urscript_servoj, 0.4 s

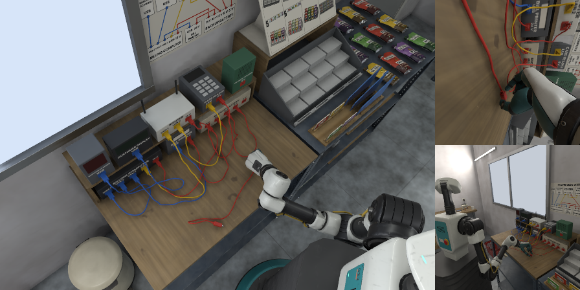R joints -5 12 114 -34 -75 -2, 381 -417 845, -12 -69 -71, 99 -17 -1, 13, tips 15 27 124, 15 67 125, 6 44 74, -10 40 66, -22 39 60. Torso joints 332. Base. Camera 374 211 1967, 14 -49 -86, -93 -36 5
servoj([-0.0803, 0.2020, 1.9913, -0.5971, -1.3097, -0.0336])
rq_move(219)
set_thumb([0.015, 0.027, 0.124])
set_index([0.015, 0.067, 0.125])
set_middle([0.006, 0.044, 0.074])
set_ring([-0.010, 0.040, 0.066])
set_little([-0.022, 0.039, 0.060])
set_torso([0.332])
set_base([0.000, 0.000, 0.0000])

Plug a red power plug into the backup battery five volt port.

servoj([-0.0808, 0.1992, 1.9832, -0.6002, -1.3017, -0.0294])
rq_move(233)
set_thumb([0.015, 0.031, 0.124])
set_index([0.015, 0.063, 0.125])
set_middle([0.006, 0.043, 0.074])
set_little([-0.021, 0.039, 0.060])
set_base([0.000, 0.000, 0.0003])
